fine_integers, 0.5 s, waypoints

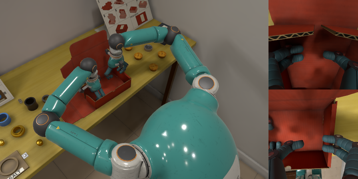R 503 -85 68, 8 -2 -100, -2 -100 2, 39, tips 0 -29 130, 12 27 129, -12 27 127. L 506 50 3, 2 -8 -100, 100 -3 2, 42, tips 0 30 130, 12 -28 129, -12 -29 131. Base. Camera -80 407 883, 42 -47 -78, -70 -71 5
50305,-8491,6805,31164,-286,1201,3889,0,-2908,12970,1151,2708,12899,-1151,2674,12689,50582,5013,260,22075,21318,-677,4181,0,3015,12956,1152,-2850,12928,-1151,-2902,13068,0,0,0

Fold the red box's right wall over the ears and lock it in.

50476,-8523,6628,31433,-298,1074,4139,0,-2898,12974,1152,2921,13258,-1151,3084,13592,50756,5108,-217,22011,21232,-548,5052,0,3001,12954,1152,-3850,13929,-1151,-3715,13470,3,-2,-2
